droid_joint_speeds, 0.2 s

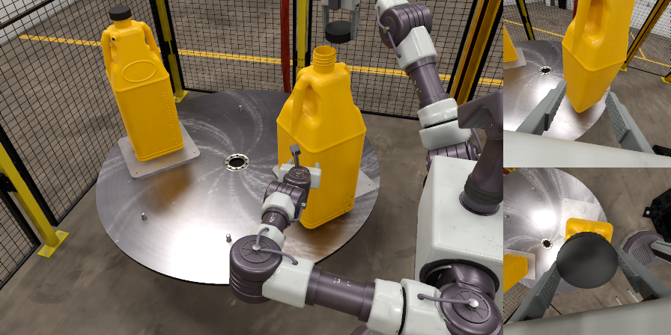R joints 150 33 137 32 28 102 -95, 427 -644 772, -3 -11 -99, -94 35 -1, 88. L joints 94 6 -100 103 -16 -12 -86, 450 -278 513, 11 -90 -42, -99 -10 -5, 68. Torso joints 533. Camera 256 620 1326, 28 -69 -67, -94 -32 -6

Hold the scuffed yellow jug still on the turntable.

[-0.03, 0.29, 0.17, -0.34, -0.61, 0.28, -0.63, 0.30, -0.54, -0.45, -0.12, -0.51, 0.49, -0.21, -0.38, 0.35, -0.002]
